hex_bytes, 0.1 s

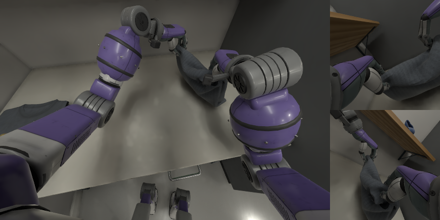R 170 270 324, 3 93 37, 11 -37 92, 5, tips 18 39 123, 19 60 126, 4 58 124, -12 55 121. L 66 270 475, 32 92 23, -77 40 -50, 9, tips 15 -37 123, 20 -62 126, 3 -60 125, -12 -56 123. Base. Head 9 57. Camera 1274, 0 84 54, 100 0 0

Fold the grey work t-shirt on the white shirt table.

7DA8387BF7D682F7A1FFF80080080080080080080080080080080080080D80879E8367CC793FFF800800800800800800800800800800800800800800800800800
